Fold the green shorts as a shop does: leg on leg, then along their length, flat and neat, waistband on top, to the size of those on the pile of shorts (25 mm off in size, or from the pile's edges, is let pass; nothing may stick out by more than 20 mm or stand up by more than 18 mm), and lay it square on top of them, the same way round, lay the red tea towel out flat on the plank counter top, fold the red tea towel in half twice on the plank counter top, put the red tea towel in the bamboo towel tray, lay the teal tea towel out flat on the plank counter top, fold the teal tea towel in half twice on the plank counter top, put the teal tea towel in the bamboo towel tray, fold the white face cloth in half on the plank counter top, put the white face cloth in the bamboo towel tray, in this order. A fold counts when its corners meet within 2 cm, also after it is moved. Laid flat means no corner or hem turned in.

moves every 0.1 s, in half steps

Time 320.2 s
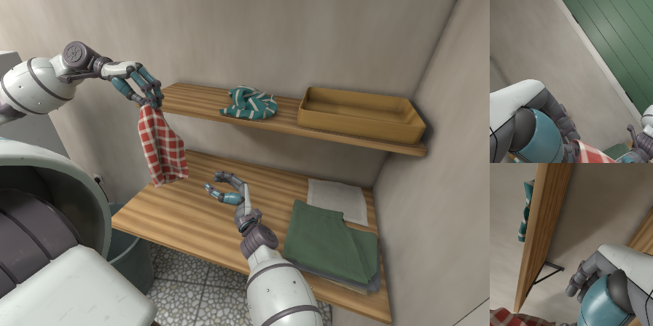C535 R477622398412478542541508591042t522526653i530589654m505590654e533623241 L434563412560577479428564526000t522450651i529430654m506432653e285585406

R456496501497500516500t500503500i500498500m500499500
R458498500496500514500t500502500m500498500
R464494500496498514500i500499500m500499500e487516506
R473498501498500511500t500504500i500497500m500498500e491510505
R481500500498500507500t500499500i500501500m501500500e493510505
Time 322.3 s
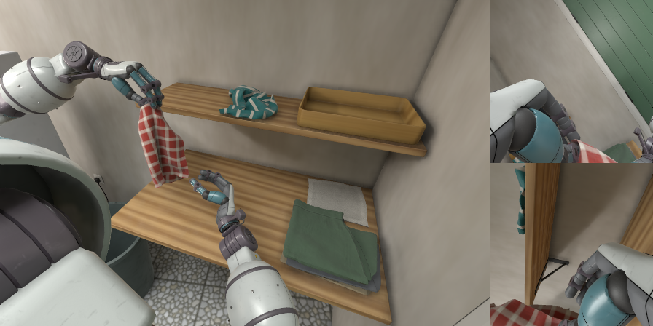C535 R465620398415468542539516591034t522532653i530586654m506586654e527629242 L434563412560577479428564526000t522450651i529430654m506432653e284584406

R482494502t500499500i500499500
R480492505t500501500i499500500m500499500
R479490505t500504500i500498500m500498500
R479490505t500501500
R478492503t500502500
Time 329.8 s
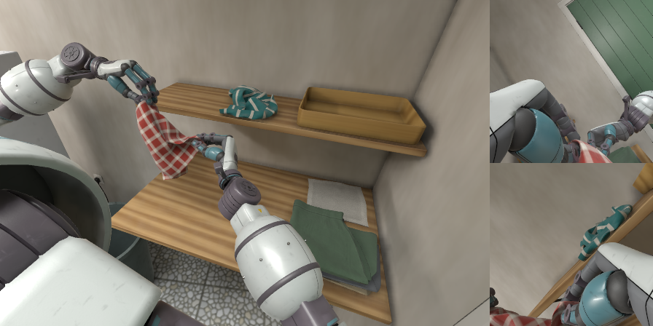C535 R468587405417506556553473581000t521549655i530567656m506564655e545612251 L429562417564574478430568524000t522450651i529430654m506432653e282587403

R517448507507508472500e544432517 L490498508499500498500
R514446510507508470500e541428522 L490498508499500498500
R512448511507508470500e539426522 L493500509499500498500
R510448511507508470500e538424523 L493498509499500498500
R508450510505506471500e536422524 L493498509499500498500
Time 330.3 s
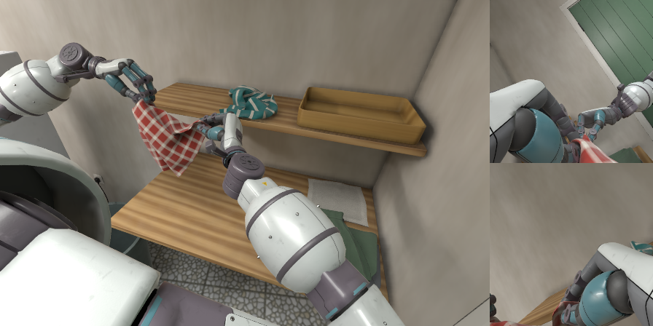C535 R472575407425522562549456575000t521549655i530567656m506564655e555593257 L427561419565573477432569524000t522450651i529430654m506432653e281588402

R504448511505506471500 L490498508499500496500
R504448511504506469500 L490500508
R502448512504508469500 L490498508
R500448513504508469500 L493496509499500498500
R498450513504506469500 L492498507
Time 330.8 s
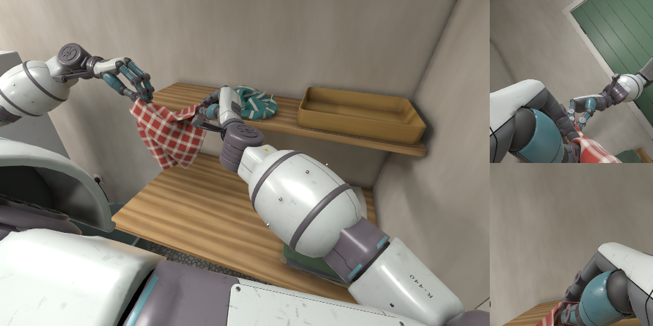C535 R473561411439540568539440570000t521549655i530567656m506564655e562576264 L425561421567571477433571524000t522450651i529430654m506432653e280589401

R496450514504506469500 L492500507499500498500
R494450515504506469500 L492500507499500498500
R492452513502506470500 L493500509
R490452514502506470500 L491498510499500498500
R488452515502506470500e504472547 L491498510e492498494
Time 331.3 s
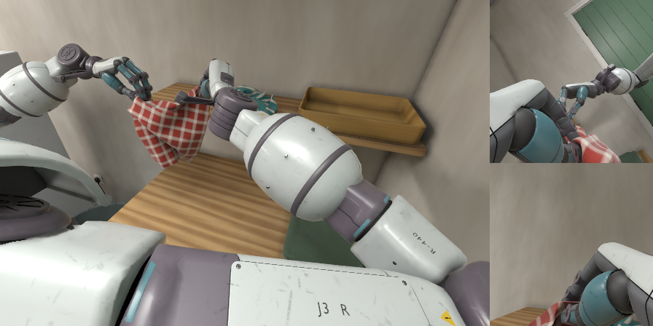C535 R472549414456553573524429566000t521549655i530567656m506564655e564568274 L423560423568570476434572523000t522450651i529430654m506432653e279590401

R489452517502506470500 L492498507499500496500e492498494
R489452517502506470500 L492496507e494498496
R486456515502506470500 L492502507e496504495
R486452515501506468500 L492496507499500498500
R486454515500506468500 L492498507
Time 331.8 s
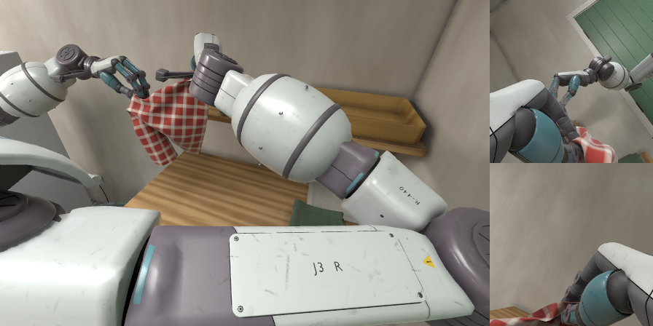C535 R470538419476561576507423564000t521549655i530567656m506564655e564561288 L421560425569568476436573523000t522450651i529430654m506432653e278590399

R486458515501506472500 L494500506
R486464515500506477500 L494500506499500498500
R491474511500504481500 L496500506
R494478506499502485500 L497500503
L498498501
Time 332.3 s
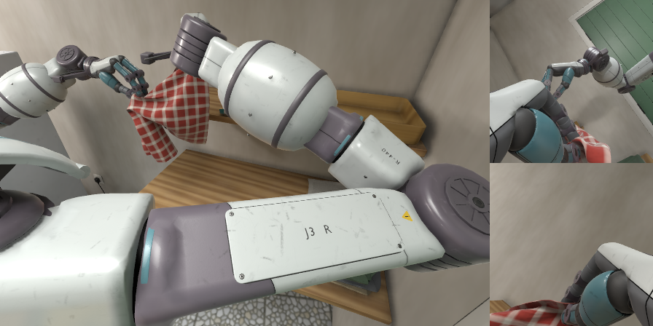C535 R468529422491565576494424564000t521549655i530567656m506564655e563556300 L419560427570567475437574522000t522450651i529430654m506432653e278591399

R500496500501500497500
hold
hold
hold
hold
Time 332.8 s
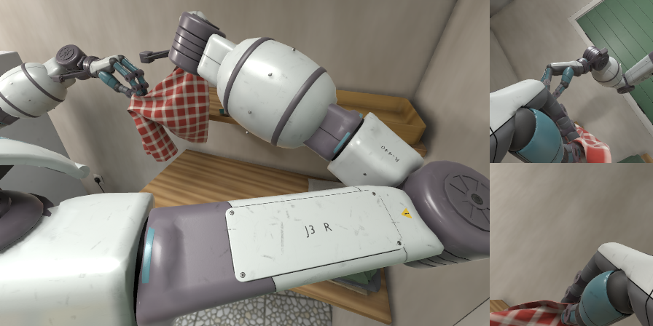C535 R468529422492564576493423564000t521549655i530567656m506564655e562556301 L419560427570567475437574522000t522450651i529430654m506432653e278591399

R500498500
hold
hold
hold
hold
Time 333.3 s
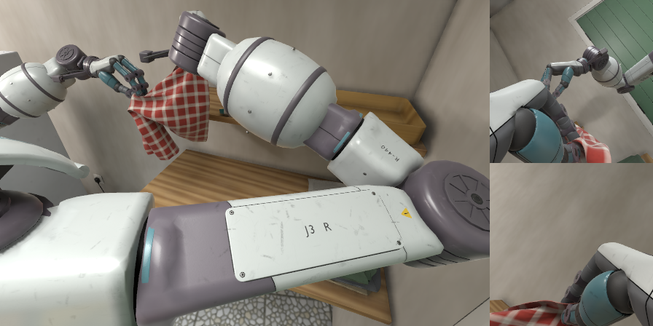C535 R468529422492564576493423564000t521549655i530567656m506564655e562555301 L419560427570567475437574522000t522450651i529430654m506432653e278591399

hold
hold
hold
hold
L500500500501500502500
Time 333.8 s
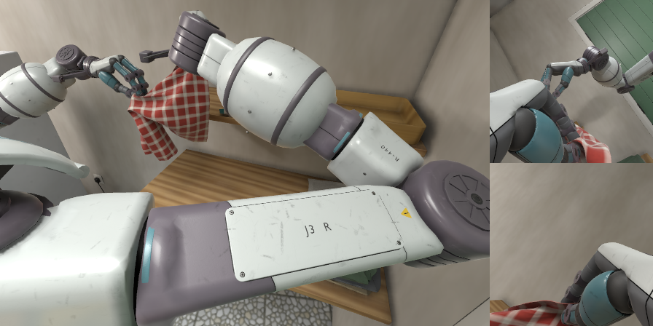C535 R468529422492564576493423564000t521549655i530567656m506564655e562555301 L419560427570567475437574522000t522450651i529430654m506432653e278591399

L500500500502500506500t500497499i500504499m500499500
L500500500503500508500t500503501i501500500m500497501
L500500500503500508500t500510502i500494501m500492501
L500500500503500508500t500508502i500497501m500496501
L498500501503498508500t500508501i500494501m500495501
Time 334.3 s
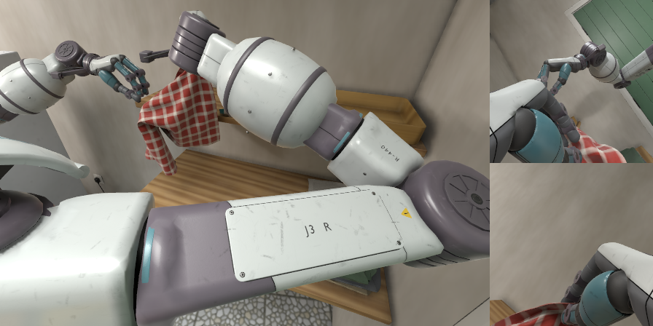C535 R468529422492564576493423564000t521549654i530567656m506564655e562555301 L419560427566572477433570524010t522457653i530426655m506426654e278588400

L498502501503498508500t500502500i500499500m500499500
L496502501503500509500t500504500i500496500m500496500
L494502502503500509500t500501500i500499500m500499500
L486504503503498508500t500504500i500496500m500496500
L472508504501494504500t500501500i500499500m500499500
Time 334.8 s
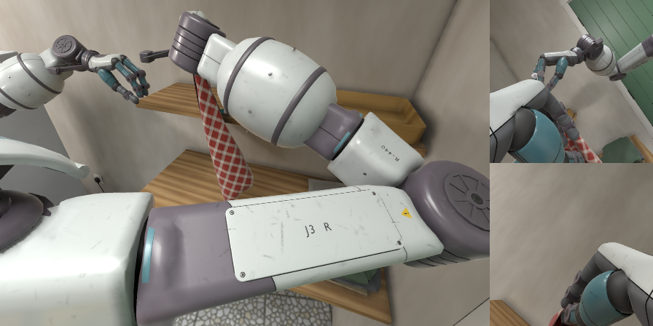C535 R468529422492564576493423564000t521549654i530567656m506564655e562555301 L417561427561577479427564525019t521461653i530422655m506422654e277584401

L452512508501492504500t500504500i500496500m500496500e451482468
L437514509501490504500t500501500i500499500m500499500
L437518507501490502500t500504500i500496500m500496500
L444522503500490500500t500507500i500494500m500493500
L454528501499490496500t500510500i500491500m500490500
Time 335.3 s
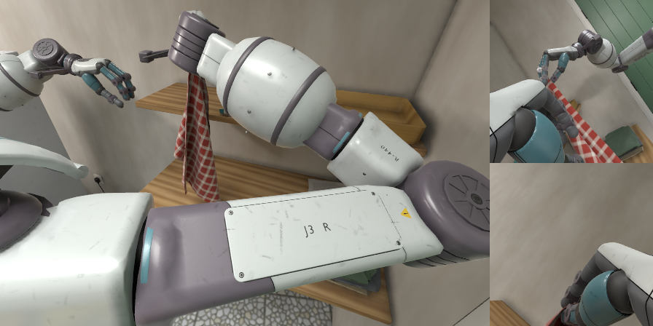C535 R468529422492564576493423564000t521549654i530567656m506564655e562556301 L403565429561578485424563519030t521467653i530417655m506417654e263580390

L460532499499488492500t500501500i500500499m499500500
L461538497499488492500t500501500i500499500m499500500
L462540494499488490500t500503500i500497500m500498500e447484438
L463544492499488490500t500506500i500493500m500493500e449482437
L465550491499486490500t500501500i500499500m500499500e453484438
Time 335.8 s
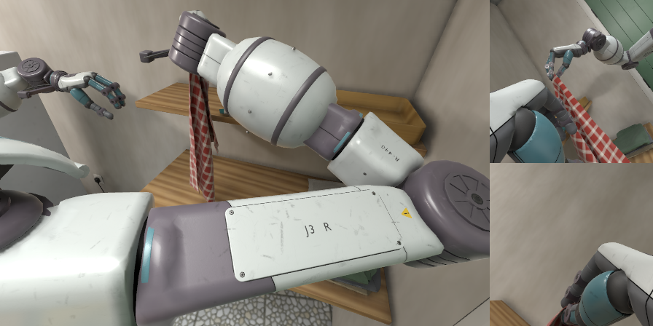C535 R468529422492564576493423564000t521549654i530567656m506564655e563555301 L393574429568572492428569510043t521474653i530410655m506410655e249578375

L471554489499488490500t500502500i500498500m500498500e459486442
R500500500500502500500 L475556488499488490500t500503500i500498500m500498500e463476447
L478554486499488490500t500503500e469474454
L482554485499490492500
L488542489500492494500
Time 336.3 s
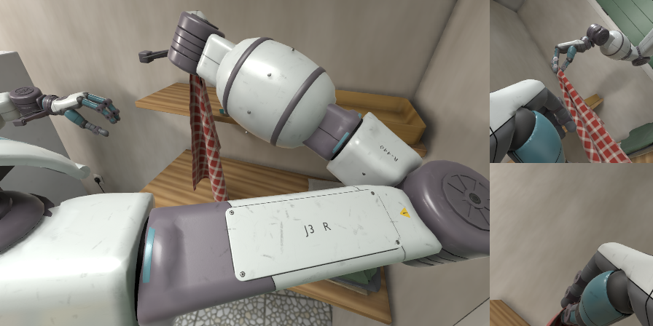C535 R468529422492564576494423564000t521549654i530567656m506564655e562556301 L387587426575566499434575501048t521476653i530408655m505408655e240573361

L491532493499494496500
L494518496e495510485
Le500510494
hold
hold
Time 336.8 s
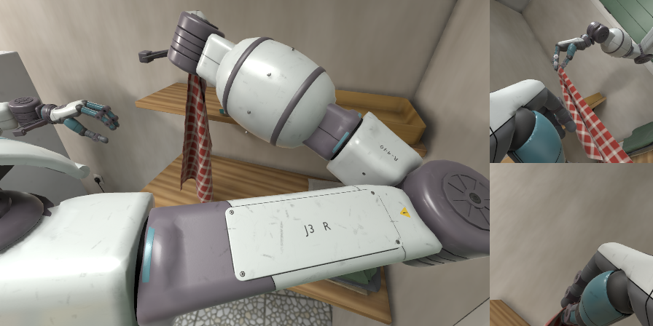C535 R468529422492564576494423564000t521549654i530567656m506564655e562556301 L385593425576565501435576499049t521477653i530408655m505407655e239574358

hold
hold
hold
hold
hold
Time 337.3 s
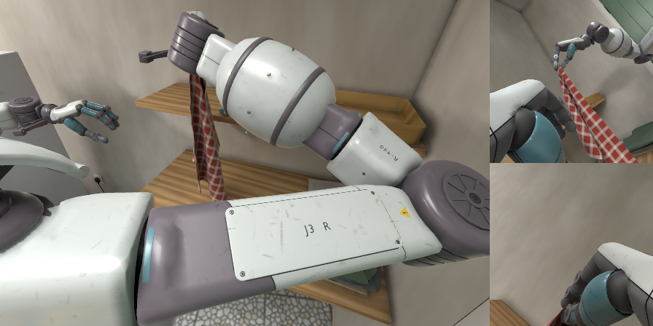C535 R468529422493564576494423564000t521549654i530567656m506564655e562556301 L385593425576565501435576499049t521477653i530408655m505407655e239574358

hold
hold
hold
hold
hold
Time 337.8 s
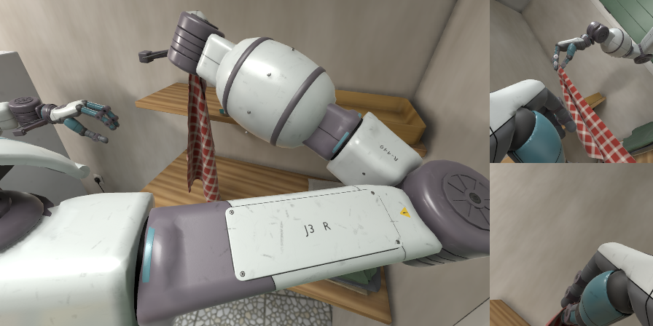C535 R468529422493564576494423564000t521549654i530567656m506564655e562556301 L385593425576565501435576499049t521477653i530408655m505407655e239574358

hold
hold
hold
hold
hold
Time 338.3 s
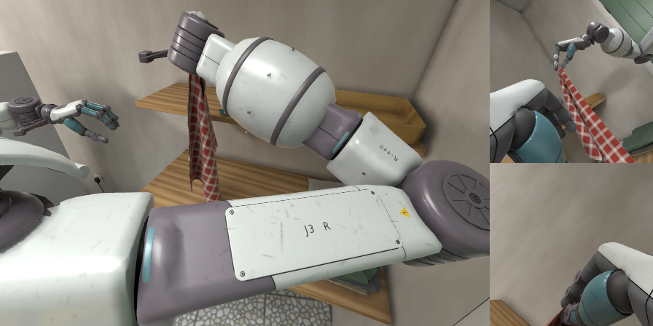C535 R468529422492564576494423564000t521549654i530567656m506564655e562556301 L385593425576565501435576499049t521477653i530408655m505407655e239574358

hold
hold
hold
hold
hold
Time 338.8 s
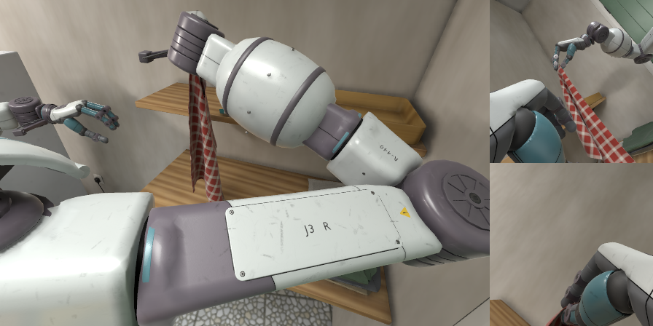C535 R468529422493564576494423564000t521549654i530567656m506564655e562556301 L385593425576565501435576499049t521477653i530408655m505407655e239574358

hold
hold
hold
hold
hold
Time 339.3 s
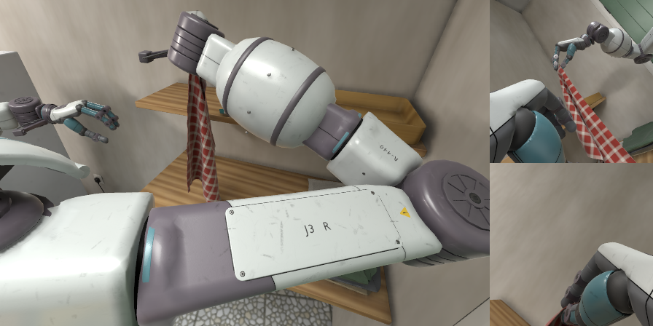C535 R468529422493564576494423564000t521549654i530567656m506564655e562556301 L385593425576565501435576499049t521477653i530408655m505407655e239574358

hold
hold
hold
hold
hold
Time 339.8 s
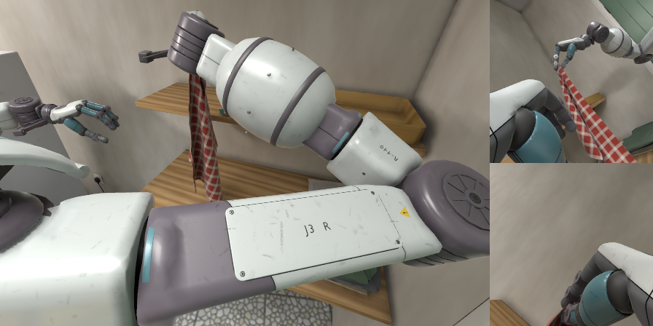C535 R468529422493564576494423564000t521549654i530567656m506564655e562556301 L385593425576565501435576499049t521477653i530408655m505407655e239574358

hold
hold
hold
hold
hold
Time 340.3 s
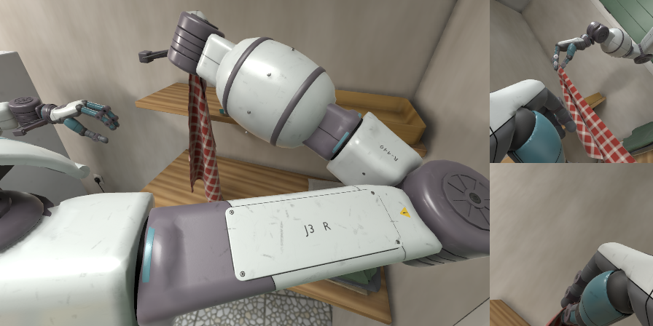C535 R468529422493564576494423564000t521549654i530567656m506564655e562556301 L385593425576565501435576499049t521477653i530408655m505407655e239574358

hold
hold
hold
hold
hold
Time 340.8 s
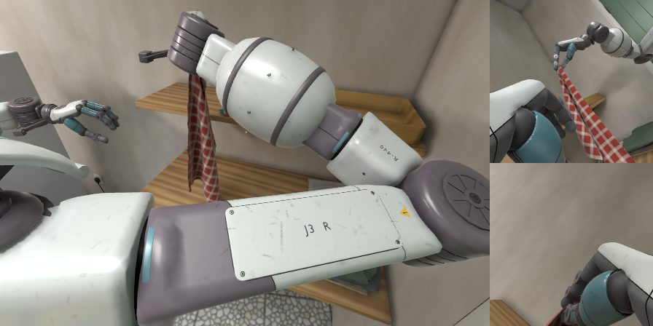C535 R468529422493564576494423564000t521549654i530567656m506564655e562556301 L385593425576565501435576499049t521477653i530408655m505407655e239574358

hold
hold
hold
hold
hold
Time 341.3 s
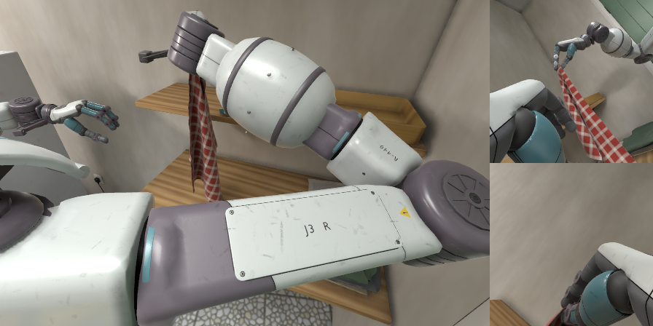C535 R468529422493564576494423564000t521549654i530567656m506564655e562556301 L385593425576565501435576499049t521477653i530408655m505407655e239574358

hold
hold
hold
hold
hold
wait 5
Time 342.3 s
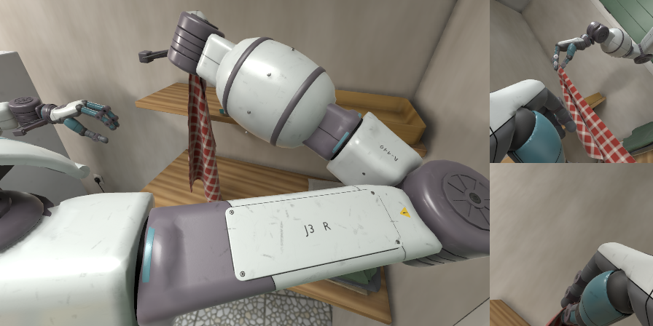C535 R468529422493564576494423564000t521549654i530567656m506564655e562556301 L385593425576565501435576499049t521477653i530408655m505407655e239574358

R498500501 L503504497497496499500
R496500501 L505508496493492498500e499508492
R494500502500502500500 L509512495487488500500e495510487
R492498503500504500500 L510514492483484500500e497512484
R491498503502506499500 L512518492481480500500e493510481
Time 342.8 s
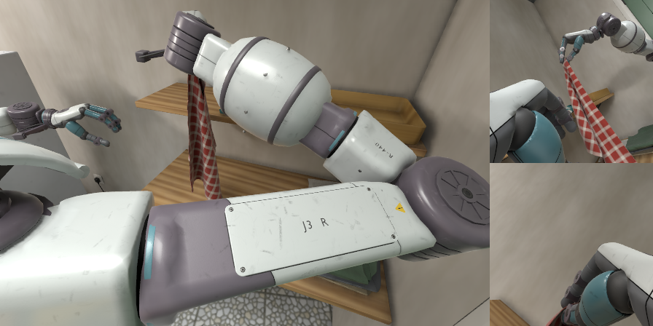C535 R467529423494564576495423564000t521549654i530567656m506564655e562556303 L387595424576564502436576485049t521477653i530408655m505407655e239576356

R488500502502508499500 L514522491478478499500e493508481
R488500502 L515522488478476497500e496508482
R488498502500506500500 L513520489478476497500e495508480
R489500504500508500500 L513524489478476497500e497510484
R487498505502508499500 L515522488479476495500
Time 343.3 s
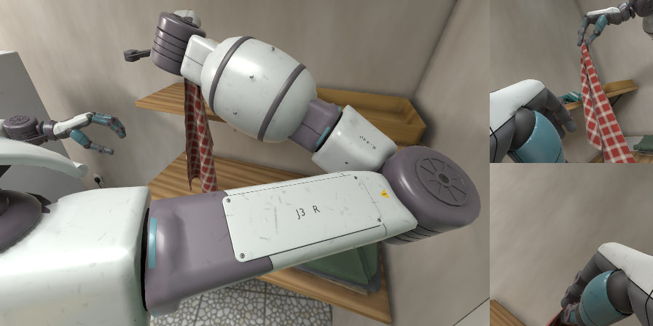C535 R464528423499563577499423563000t521549654i530567656m506564655e560556310 L391601421577564505444571457049t521477653i530408655m505407655e237578352

R487500505500506500500 L515526488478474493500
R489498504500506500500 L514524491478474493500
R488498502502506499500 L515524488480476492500
R489500504502508499500e491494529 L515524488480476492500t500499500i500501500m500501500e502500506
R487500505500508500500 L515526488480476490500e503502509
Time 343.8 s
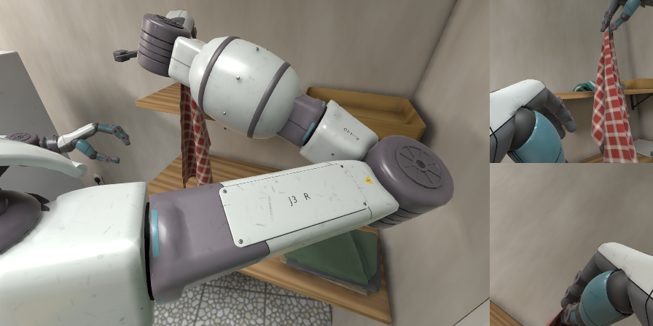C535 R461528425503563578503422563000t521549654i530567656m506564655e557556318 L395607419580559510461564433048t521476653i530408655m505408655e237579351

R487498505500508500500 L513524489481476488500e507510508
R487500505500506500500 L512528487483476487500
R486498503502506499500 L514526487483476487500
R488498502502508499500 L516528486482476485500
R486498503502508499500 L516528486484476484500
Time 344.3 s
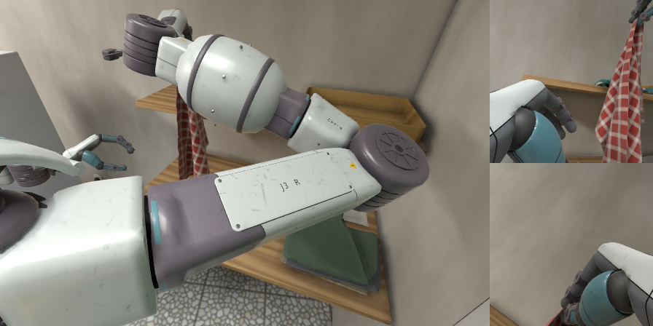C535 R458528425508562578507422562000t521549654i530567656m506564655e554555326 L399614416584551519485554417047t521476653i530408655m505408655e240589350

R485500505500508500500 L514528487485478482500
R485500505500508500500 L513528489485478482500
R487500505500508500500 L515530488486478479500t500499500i500501500m500501500
R489500504502506499500 L516530486486478479500
R491500503502506499500 L516530486488478479500
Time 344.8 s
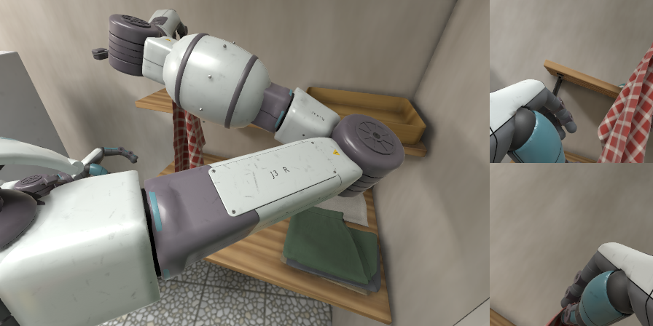C535 R455528427513562578510421561000t521549654i530567656m506564655e550555334 L403621413587539530511544411045t521475653i530409655m505409654e249613338

R490498501 L514528487490478478500
R492498501500504500500 L514528487491480475500e566600409
R496500501 L515528488491480475500e570594404
R498500501500502500500 L517530488491480474500
L516530486493482473500t500499500i500501500m500501500
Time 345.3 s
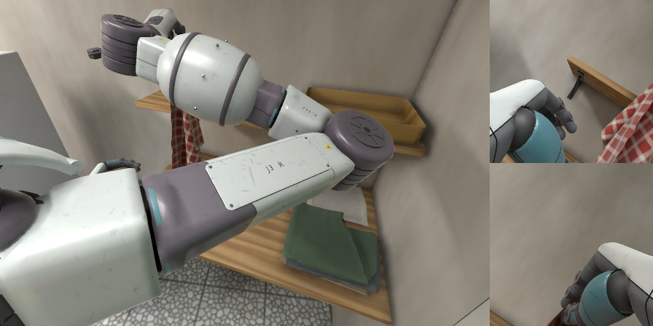C535 R453528427515561577512421560000t521549654i530567656m506564655e547554338 L407628410587523543536531412045t521475653i530409655m505409654e266638315

L516532486493482473500t500497500i500502500
L514528487495482472500t500499500i500501500
L517528488495484472500
L517530488495484472500
L515528488496484472500
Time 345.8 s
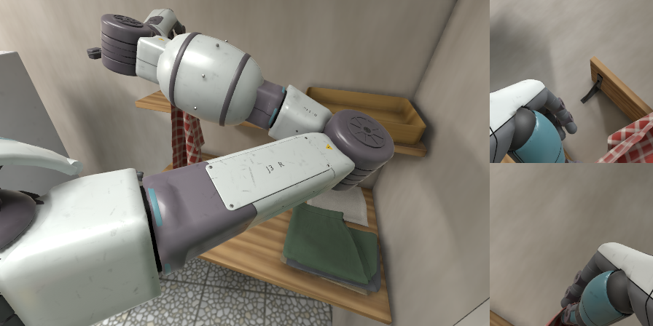C535 R454528427515562577512421560000t521549654i530567656m506564655e547554338 L411635407583504556555515418043t521474653i530411655m505410654e288652291

L515528488498486471500
L516526490499488473500
L514522491498488475500
L508516493498490482500
L506512494499494485500
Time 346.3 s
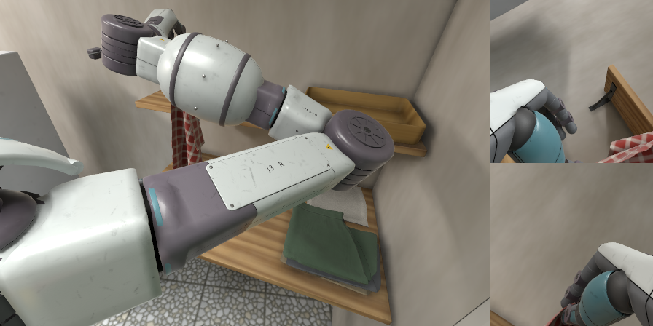C535 R454528427515562577512421560000t521549654i530567656m506564655e547554338 L414639405576488564565502424043t521474653i530411655m505410654e304656278

hold
hold
hold
hold
L507500502
L511502502500498500500
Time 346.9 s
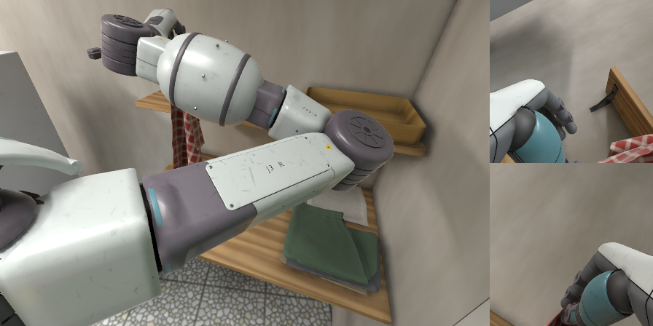C535 R454528427515561577512421560000t521549654i530567656m506564655e547554338 L415640405575486565565500424043t521474653i530411655m505410654e306657278

L518502504
L525504504498496501500
L529502505
L532502506500496500500e529514517
L531502510500496500500e516516539
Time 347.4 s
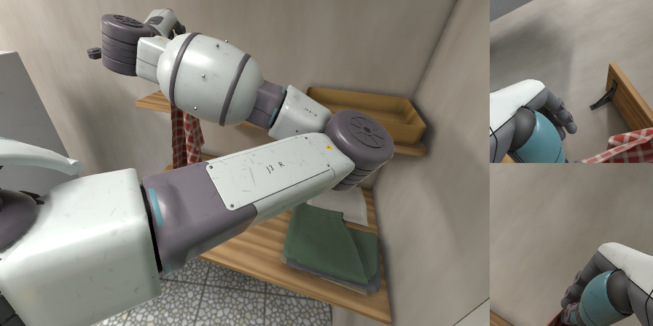C535 R454528427515561577512421560000t521549654i530567656m506564655e547554338 L421640406573486567567500426043t521474653i530411655m505410654e314660279

L529504511500496500500e518514538
L528502514500496500500e516512541
L530500513500496500500e513512549
L526500514500496500500e511512549
L524502515500496500500e514512542
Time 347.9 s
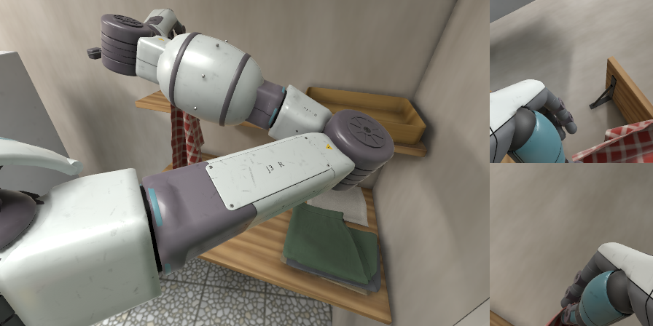C535 R454528427515562577512421560000t521549654i530567656m506564655e547554338 L429641409570486570570500429043t521474653i530411655m505410654e317663291

L523500517500496500500e517510536
L523500517500496500500e519508536
L519500519e515506537
L519502519498498501500e512506536
L516500522t500499500m500501500e515506531
